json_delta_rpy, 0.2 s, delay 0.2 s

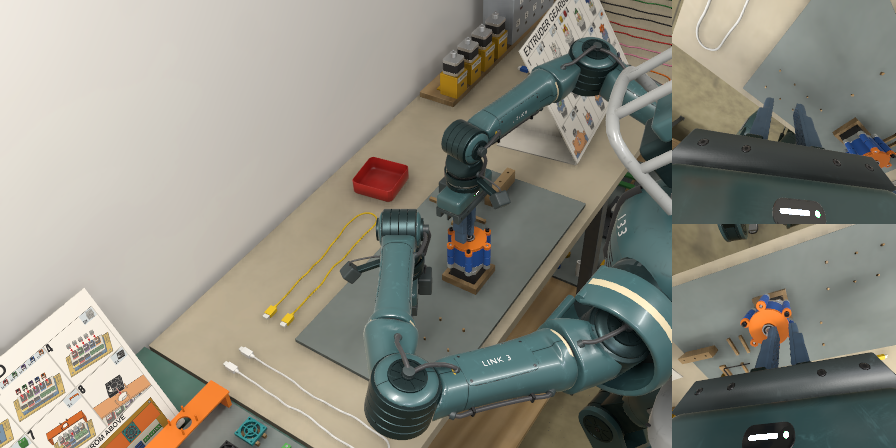R 414 44 152, 0 0 -100, -5 100 0, 15. L 376 266 144, 0 0 -100, 57 -82 0, 29. Base. Camera -209 940 1193, 54 -50 -68, -74 -66 -10

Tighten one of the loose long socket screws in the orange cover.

{"right": {"position": {"x": 4.6, "y": -2.4, "z": 1.1}, "rotation": {"roll": 0.0, "pitch": 0.1, "yaw": 24.1}}}
